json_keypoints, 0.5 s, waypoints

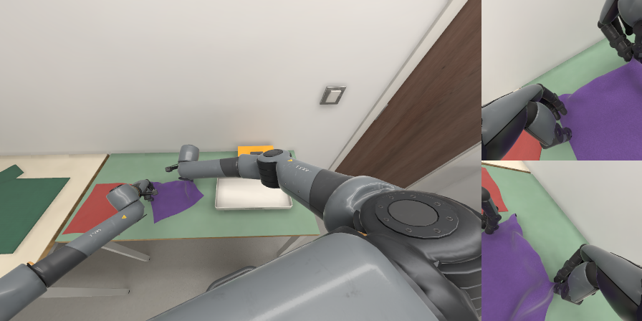R 630 47 56, -24 6 -97, 97 9 -24, 0, tips 17 35 123, 24 50 125, 6 46 124, -14 43 56. L 602 237 48, 0 0 -100, -100 -2 0, 24, tips 17 -26 123, 25 -67 125, 6 -67 125, -13 -40 66. Base. Camera 121 -28 739, 59 -23 -78, -36 -93 0
{"right": {"points": [659.0, 39.6, 172.6, 620.0, 45.9, 58.9, 639.4, 47.7, 54.1], "thumb": [16.6, 35.4, 123.1], "index": [23.7, 50.2, 124.8], "middle": [5.6, 46.1, 123.7], "ring": [-13.6, 42.7, 56.0]}, "left": {"points": [602.3, 237.6, 167.7, 580.2, 236.7, 47.7, 624.7, 237.5, 47.8], "thumb": [16.7, -26.4, 123.5], "index": [25.4, -67.3, 124.6], "middle": [5.6, -67.4, 124.5], "ring": [-13.1, -40.2, 66.4]}, "base": [0.0, 0.0, 0.000]}

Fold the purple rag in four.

{"right": {"points": [659.2, 39.6, 172.5, 620.2, 46.0, 58.7, 639.6, 47.7, 53.9], "thumb": [20.8, 63.9, 110.1], "index": [22.7, 32.6, 116.7], "middle": [5.6, 34.3, 116.4], "ring": [-13.4, 42.6, 56.2]}, "left": {"points": [605.7, 236.5, 134.6, 583.7, 235.6, 14.6, 628.0, 236.4, 14.7], "thumb": [16.9, -26.4, 123.4], "index": [25.2, -67.4, 124.6], "middle": [5.6, -67.2, 124.5], "ring": [-13.3, -40.3, 66.3]}}
